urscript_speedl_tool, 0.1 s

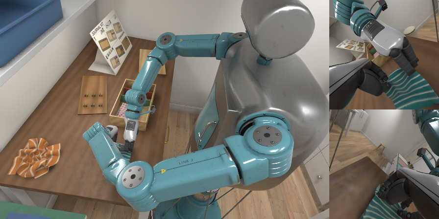R -41 772 528, -1 100 -8, -13 -8 -99, 0, tips 15 43 123, 19 57 124, 4 56 124. L -123 773 535, 0 100 0, -10 0 -100, 0, tips 16 -41 123, 21 -56 125, 4 -56 124. Base. Camera 853, 10 70 71, 99 -14 0

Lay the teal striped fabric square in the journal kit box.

speedl(in_tool([-0.006, 0.012, -0.080, -0.31, -0.03, 0.04]), a=5) # right
rq_move(255) # right
set_thumb([0.000, 0.000, 0.000]) # right
set_index([0.000, 0.000, 0.000]) # right
set_middle([0.000, 0.000, 0.000]) # right
speedl(in_tool([-0.002, -0.002, -0.081, 0.00, 0.00, 0.00]), a=5) # left
rq_move(255) # left
set_thumb([0.000, 0.000, 0.000]) # left
set_index([0.000, 0.000, 0.000]) # left
set_middle([0.000, 0.000, 0.000]) # left
set_base([0.000, 0.000, 0.00])
